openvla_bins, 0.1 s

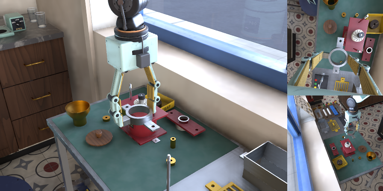R -25 51 933, 3 87 49, 81 -31 50, 108. Base. Camera 677, -2 -87 -49

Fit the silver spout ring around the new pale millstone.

129 109 136 128 128 128 142 128 128 128
